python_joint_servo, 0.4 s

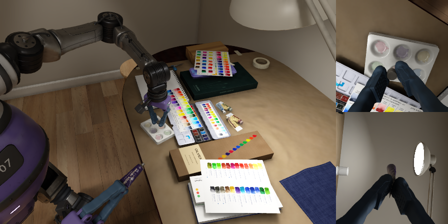R joints 28 15 -38 99 -67 28 -160, 509 58 231, 30 91 27, -4 -27 96, 2. L joints 61 79 -71 111 82 -83 120, 404 431 65, 0 0 -100, -100 3 0, 12. Torso joints 161. Camera 734 -160 726, -33 66 -67, 90 44 0
right.servo_j([0.492, 0.256, -0.662, 1.735, -1.171, 0.494, -2.801])
right.gripper.move(0.002)
left.servo_j([1.065, 1.381, -1.234, 1.943, 1.423, -1.454, 2.092])
left.gripper.move(0.012)
torso.move(0.161)

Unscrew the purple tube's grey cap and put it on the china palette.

right.gripper.move(0.000)
left.servo_j([1.055, 1.372, -1.239, 1.931, 1.415, -1.441, 2.091])
left.gripper.move(0.007)
